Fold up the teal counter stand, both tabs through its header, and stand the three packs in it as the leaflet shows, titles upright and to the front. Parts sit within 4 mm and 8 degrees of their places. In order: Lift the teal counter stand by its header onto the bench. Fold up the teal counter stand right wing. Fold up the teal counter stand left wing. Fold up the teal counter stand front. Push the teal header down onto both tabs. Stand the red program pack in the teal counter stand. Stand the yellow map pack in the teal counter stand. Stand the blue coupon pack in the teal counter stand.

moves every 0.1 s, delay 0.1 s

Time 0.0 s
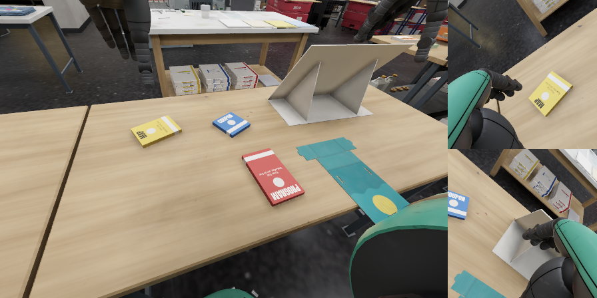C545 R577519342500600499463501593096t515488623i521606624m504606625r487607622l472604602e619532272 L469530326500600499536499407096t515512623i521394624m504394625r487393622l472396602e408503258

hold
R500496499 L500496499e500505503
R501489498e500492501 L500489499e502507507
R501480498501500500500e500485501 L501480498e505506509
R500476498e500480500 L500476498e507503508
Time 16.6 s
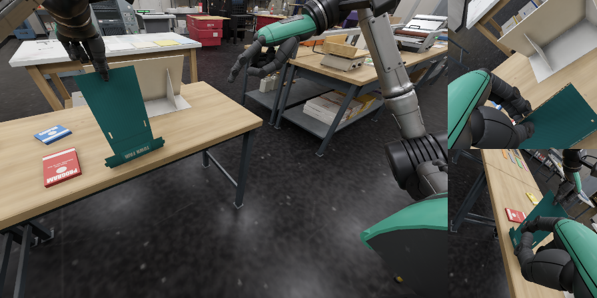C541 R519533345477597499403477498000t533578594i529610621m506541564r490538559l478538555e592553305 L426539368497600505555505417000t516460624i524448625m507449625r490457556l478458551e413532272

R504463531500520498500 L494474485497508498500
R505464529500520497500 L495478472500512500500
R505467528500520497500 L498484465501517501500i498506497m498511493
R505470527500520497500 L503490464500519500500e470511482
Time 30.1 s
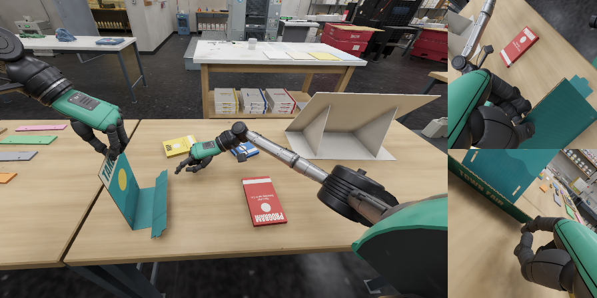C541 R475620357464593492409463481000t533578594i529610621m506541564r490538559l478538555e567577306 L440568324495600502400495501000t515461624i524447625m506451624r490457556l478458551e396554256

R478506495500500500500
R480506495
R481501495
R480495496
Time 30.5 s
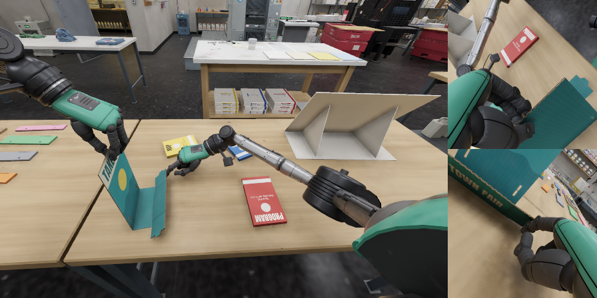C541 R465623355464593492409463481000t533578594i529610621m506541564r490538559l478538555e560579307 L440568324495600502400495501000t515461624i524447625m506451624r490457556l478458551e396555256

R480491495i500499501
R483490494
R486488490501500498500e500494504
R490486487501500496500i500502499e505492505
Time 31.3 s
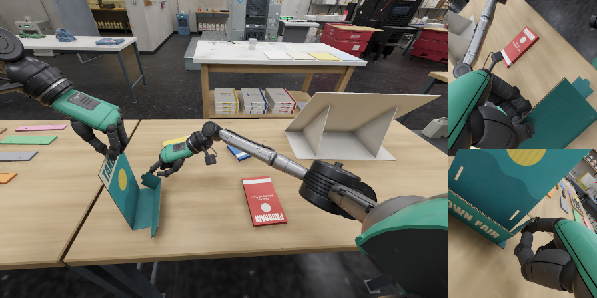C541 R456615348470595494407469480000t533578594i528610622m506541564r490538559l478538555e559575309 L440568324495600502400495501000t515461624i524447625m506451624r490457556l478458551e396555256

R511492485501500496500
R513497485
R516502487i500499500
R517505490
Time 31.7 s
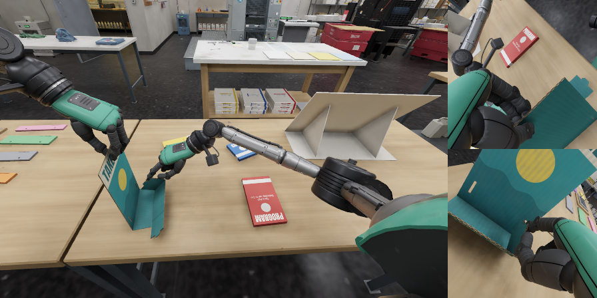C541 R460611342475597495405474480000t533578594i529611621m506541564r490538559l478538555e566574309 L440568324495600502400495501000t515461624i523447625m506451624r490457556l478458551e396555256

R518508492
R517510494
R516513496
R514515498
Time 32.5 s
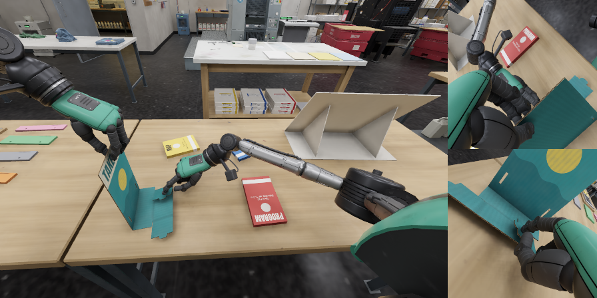C541 R472620337474597495406474480000t533578594i529611621m506541564r490538559l478538555e577576303 L440568324495600502400495501000t515461624i523447624m506451624r490457556l478458551e396555256

R502505499
Ri500499500 Lt497486495
hold
hold
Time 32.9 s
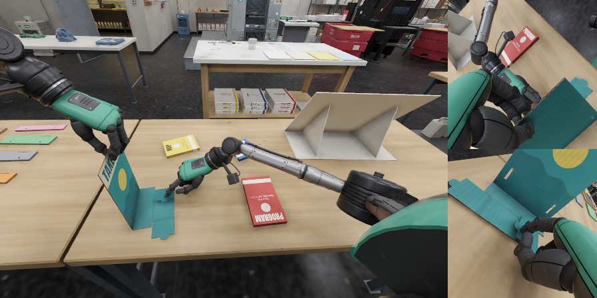C541 R473622336474597495405474480000t533578594i529610621m506541564r490538559l478538555e578576302 L440568324495600502400495501000t515461624i523447624m506451624r490457556l478458551e396555256

Ri499498500
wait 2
R499498501i500498501
R498491500
R497482499
R498474495i500501500e505489506
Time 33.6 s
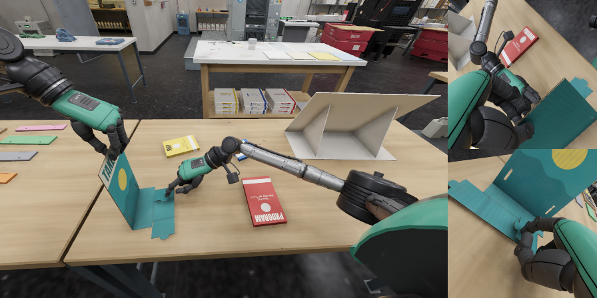C541 R472621336474597495405474480000t533578594i529608622m506541564r490538559l478538555e578576303 L440568324495600502400495501000t515461624i523447624m506451624r490457556l478458551e396555256

R502471491
R512477485500500501500
R523486479499499503500i500501500
R534500473498499505500
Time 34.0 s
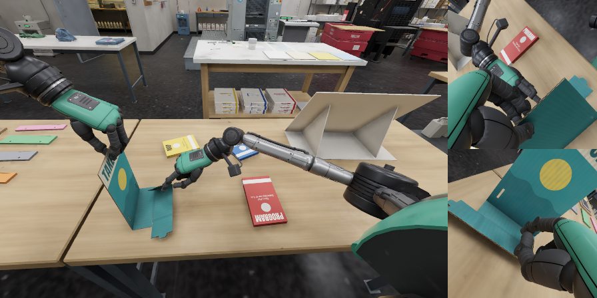C541 R474610333474596495406474480000t533578594i529609622m506541564r490538559l478538555e582572303 L440568324495600502400495501000t515461624i523447624m506451624r490457556l478458551e396554256

R539510469498500506500
R536520463498500506500
R528524462499500506500
R516518474499499504500
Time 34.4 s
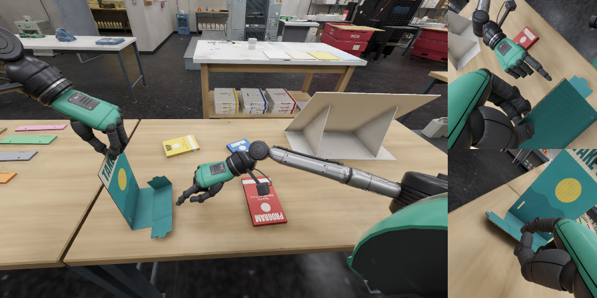C541 R489614318466594493408465481000t533578594i529610622m506541564r490538559l478538555e602566290 L440568324495600502400495501000t515461624i523447624m506451624r490457556l478458551e396555256

hold
hold
hold
hold
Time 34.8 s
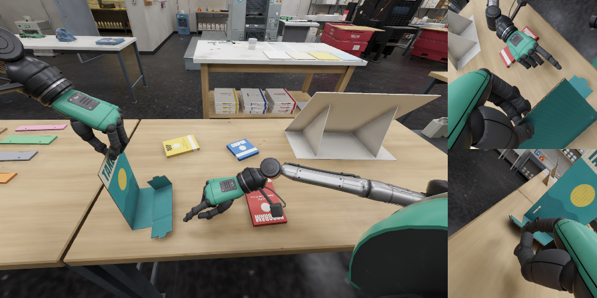C541 R491617313463593493409462481000t533578594i529610622m506541564r490538559l478538555e604566288 L440568324495600502400495501000t515461624i523447624m506451624r490457556l478458551e396554256

R491513495 Lm500507496
R482523491500501500500e487515503
R476518490
R477505494
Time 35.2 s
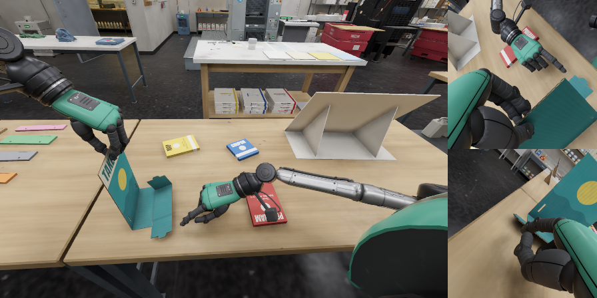C541 R488622311463593492409462481000t533578594i529610622m506541564r490538559l478538555e601569288 L440568324495600502400495501000t515461624i523447624m506451624r490457556l478458551e396555256

R479498495 Lm499508495
R481496496
R481499497
R480503497
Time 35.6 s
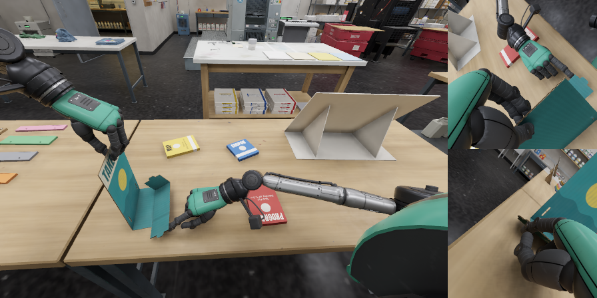C541 R479623309463593493409463481000t533578594i529610622m506541564r490538559l478538555e595574291 L440568324495600502400495501000t515461624i523448624m508451624r490457556l478458551e396555256

R479501496i500501499 Lm497509495
R480496495
R480491497i500500499
R481489499500500499500 Lt498486495m501506497
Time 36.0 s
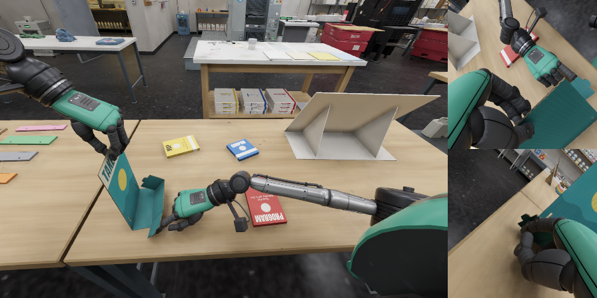C541 R471623308463593493409463481000t533578594i529610621m506541564r490538559l478538555e589578293 L440568324495600502400495501000t514461624i523448624m505451624r490457556l478458551e396555256

R482487504500500498500i500501500
R485485509501501496500i500500501
R490483512501501495500i500501500 Lt499486495m499508495
R494483514501500495500
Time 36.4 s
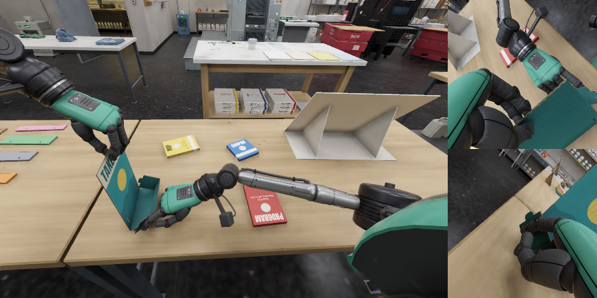C541 R464618309466594493408466481000t533578594i529609622m506541564r490538559l478538555e583579297 L440568324495600502400495501000t514461624i523448624m507451624r490457556l478458551e396555256

R499485516501500495500i500502499
R501487518501500495500
R504492519
R506498520500500498500
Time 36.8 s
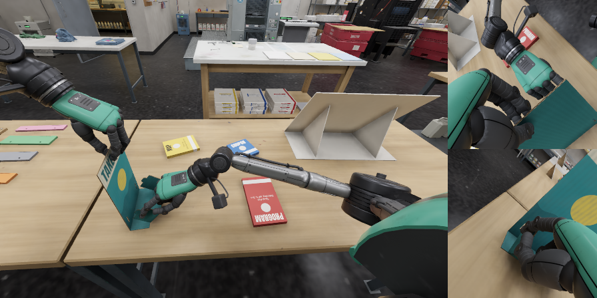C541 R464612315473596495406473480000t533578594i529610621m506541564r490538559l478538555e579576302 L440568324495600502400495501000t514461624i523448624m505451624r490457556l478458551e396555256

R510503519i499500500
R512506518
R514509516
R514511513 Lm500507496
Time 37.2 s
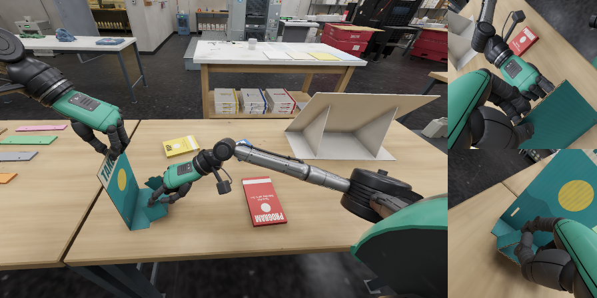C541 R467613323475597495405474480000t533578594i529611621m506541564r490538559l478538555e580575303 L440568324495600502400495501000t514461624i523448624m505451624r490457556l478458551e396555256

R513514510
R511515507
R508515506i500499501
R505513505
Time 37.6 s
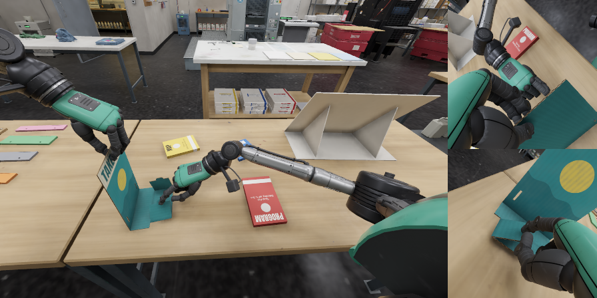C541 R473618327475597495405474480000t533578594i529611621m506541564r490538559l478538555e582575301 L440568324495600502400495501000t514461624i523448624m506451624r490457556l478458551e396555256

R503510503i500498501
R502507502
hold
R500501501i500499500
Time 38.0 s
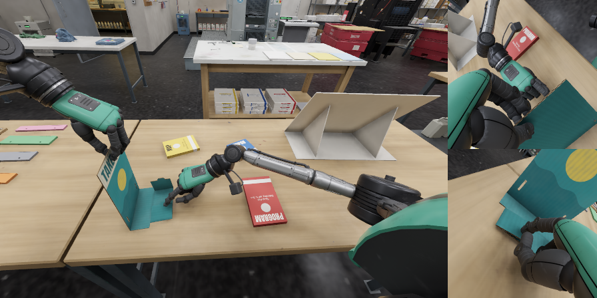C541 R474622328475597495405474480000t533578594i529610621m506541564r490538559l478538555e582576300 L440568324495600502400495501000t514461624i523448624m506451624r490457556l478458551e396555256

hold
hold
hold
Ri500499500
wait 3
R499497500
R498488500e501494505
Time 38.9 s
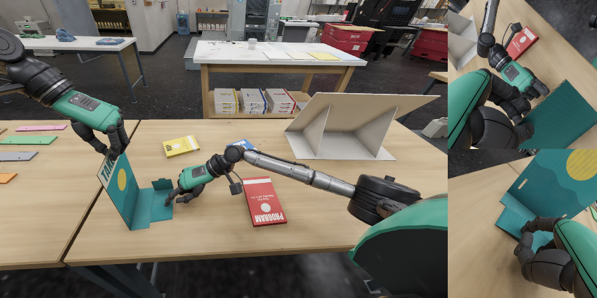C541 R474622329475597495405474480000t533578594i529610621m506541564r490538559l478538555e582576300 L440568324495600502400495501000t514461624i523448624m506451624r490457556l478458551e396555256

R497479502
R496472506
R498471509500501500500
R502476507499506501500
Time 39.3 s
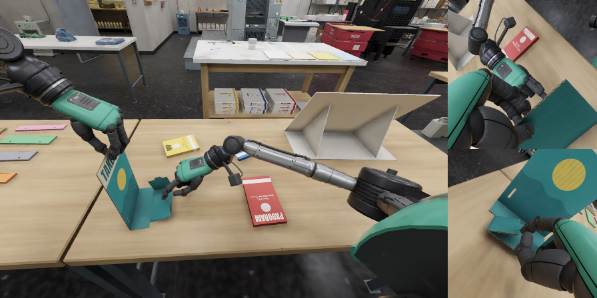C541 R473613330475597495405474480000t533578594i529609621m506541564r490538559l478538555e582574302 L440568324495600502400495501000t514461624i523448624m506451624r490457556l478458551e396555256

R507485502498511502500
R511494497498516502500i500501500
R513498494498519502500
R514499492498520503500
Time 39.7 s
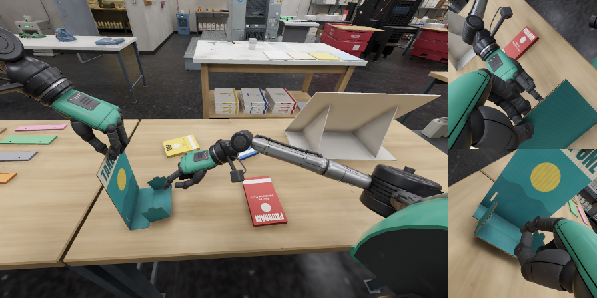C541 R476608330472596498404472497000t533578594i529610621m506541564r490538559l478538555e587570301 L440568324495600502400495501000t514461624i523448624m506451624r490457556l478458551e396555256

R514500491498520503500
R513501491497520503500
R511502490496520503500
R506506490495519504500
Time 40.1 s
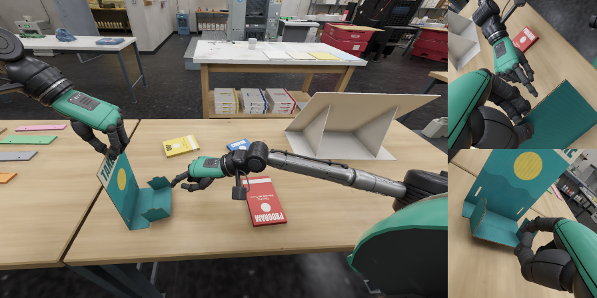C541 R481608327468595502408469525000t533578594i529610621m506541564r490538559l478538555e598567294 L440568324495600502400495501000t514461624i523448624m506451624r490457556l478458551e396555256

R502510491494519504500
R499514491493519504500
R498515491492519504500
R498515490492518504500
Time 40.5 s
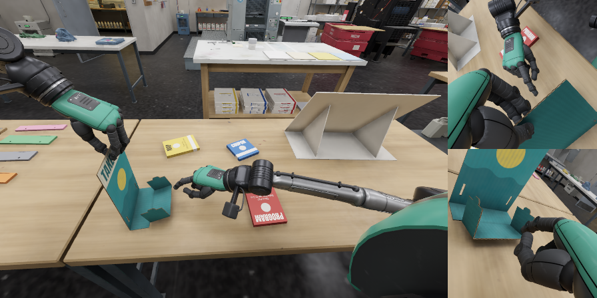C541 R482612323464593503420467551000t533578594i529610621m506541564r490538559l478538555e601570288 L440568324495600502400495501000t514461624i523448624m506451624r490457556l478458551e396555256

R498515491493519504500
R498515491493519504500
R498515491493519504500
R498515490492519504500
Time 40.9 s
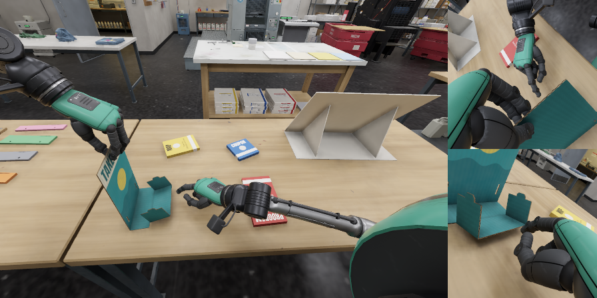C541 R481617319459591503439470573000t533578594i529610621m506541564r490538559l478538555e599582278 L440568324495600502400495501000t514461624i523448624m506451624r490457556l478458551e396555256

R498514490493518503500
R499509494496511502500
hold
R500501500500501500500
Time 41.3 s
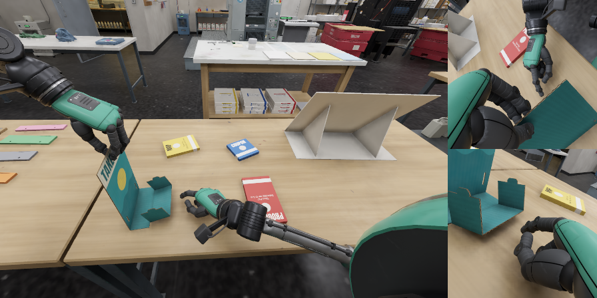C541 R480622317455589504456474586000t533578594i529610621m506541564r490538559l478538555e594591266 L440568324495600502400495501000t514461624i523448624m506451624r490457556l478458551e396555256

hold
hold
hold
R491501497500501497500e490506503
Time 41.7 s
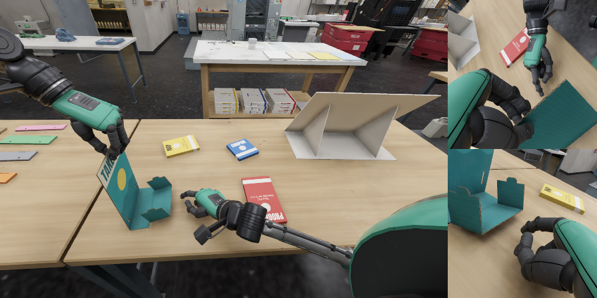C541 R480622316455589505456474586000t533578594i529610621m506541564r490538559l478538555e594592265 L440568324495600502400495501000t514461624i523448624m506451624r490457556l478458551e396555256

R484501493501502495500e480514502
R480499491501502496500
R483498492500502500500 L499502500
R485494495499501506500 L497502500
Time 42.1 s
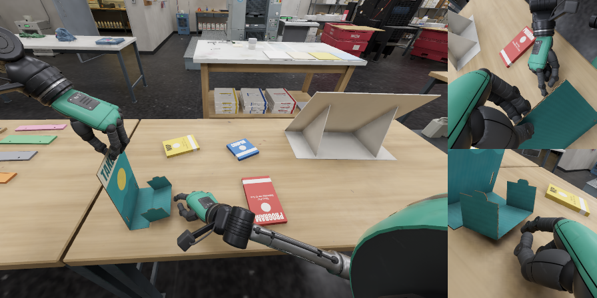C541 R474621314459591507458475587000t533578594i529610621m506541564r490538559l478538555e586597265 L440568324495600502400495501000t514461624i523448624m506451624r490457556l478458551e396554256

R488492497498500511500 L494502499
R488489498498500510500 L490502499
R487489497499500506500i500499500 L488502498
R485489497 L487503498
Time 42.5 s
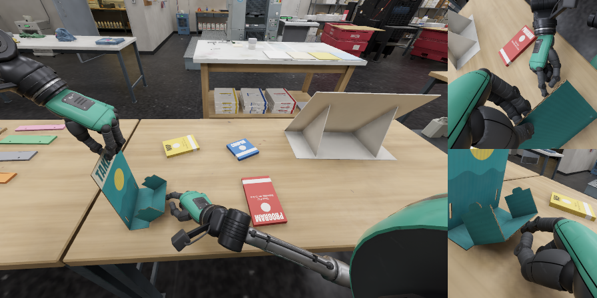C541 R469618312449586505461472588000t533578594i529610621m506541564r490538559l478538555e584598263 L437568324495600502400495501000t514461624i523448624m506451624r490457556l478458551e395554255

R485491497500500501500 L487503498
R485493498 L487503498
R486495498 L488504498
R488498498 L488504498
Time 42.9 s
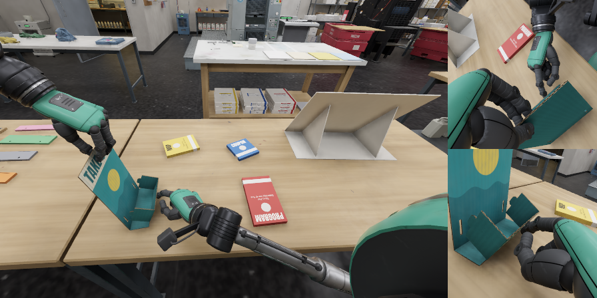C541 R463615311448585505462472588000t533578594i528609621m506541564r490538559l478538555e579601264 L432568323495600502400495501000t514461624i523448624m506451624r490457556l478458551e394554254

R491502498 L488504498t500485495m499507497
R494506499 L487505498
R496506499i501500500 L489505498
R497504500 L493504499m501505497
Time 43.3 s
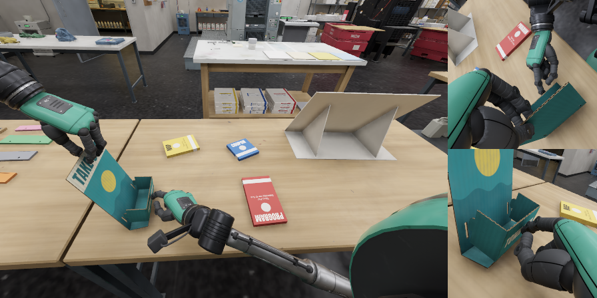C541 R460616311448585505462471588000t533578594i528609621m506541564r490538559l478538555e574602263 L427569322495600502400495501000t514462624i523448624m505451624r490457556l478458551e392554251

R499502500i502500500
hold
Lt499484494i499504499m499507497
Ri501501501
R499501500
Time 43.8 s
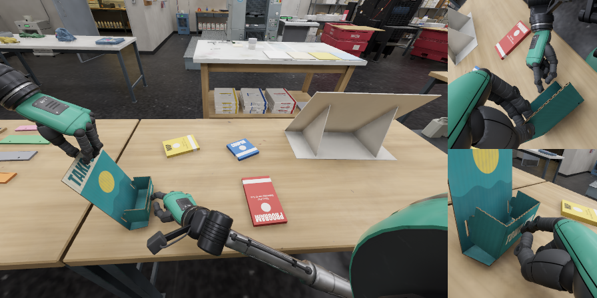C541 R460616311448585505462471588000t533578594i529609621m506541564r490538559l478538555e574603263 L426569322495600502400495501000t515462624i523448624m506450624r490457556l478458551e392554251

R499503500 L502502500
R498504500 L505502501
R498504500 L508501502
R498504500i501501499 L509501502
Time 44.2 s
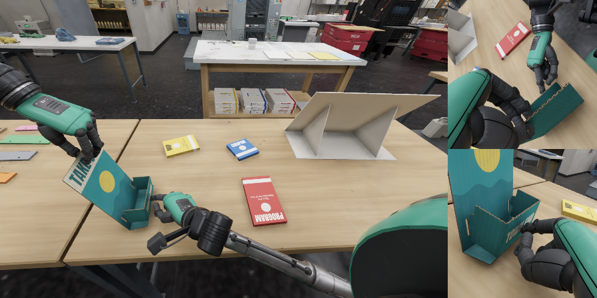C541 R459617311448585505462471588000t533578594i529611622m506541564r490538559l478538555e574603263 L427569322495600502400495501000t514462624i523448625m505451624r490457556l478458551e392554251

R499505500i501499500 L510501502
R498505500i501501499 L510501502
R498504500i501501499 L510501503
L510501502
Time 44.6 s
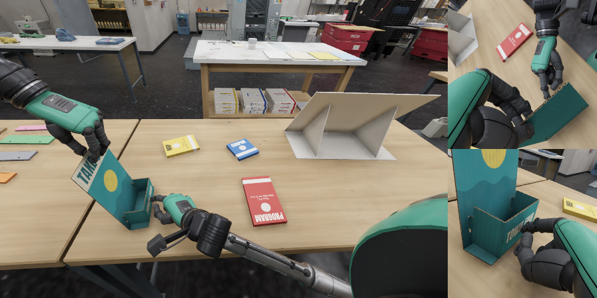C541 R459619311448585505462471588000t533578594i529611621m506541564r490538559l478538555e574603262 L431568323495600502400495501000t514462624i523448625m505451624r490457556l478458551e393554253

R499502500 L510501502
Ri501499499 L510502502
L510502503
Ri501498500 L510502502
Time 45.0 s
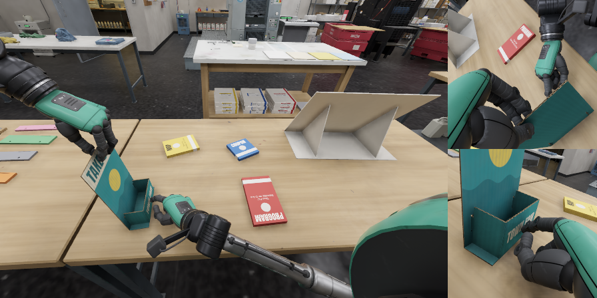C541 R459620311447585505462471588000t533578594i529612621m506541564r490538559l478538555e574603262 L434568323495600502400495501000t514462624i523448625m505451624r490457556l478458551e394555254

Ri502499500 L510502502
R499501500i502500500 L508502502
L505502501
L502503501
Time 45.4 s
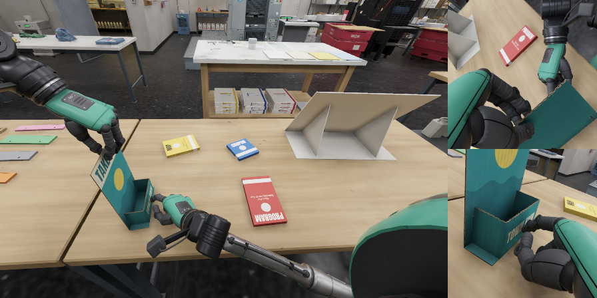C541 R459620311448585505462471588000t533578594i528611620m506541564r490538559l478538555e574603262 L438568324495600502400495501000t514462624i523448625m505451624r490457556l478458551e395555256

Ri502499501
hold
R500500501i502498501 Lt499488496m500504498
R506498502i502496502 L500502501t500496499i500501500m500502500
R513494504 L500501501t500501500i500499500m500499500
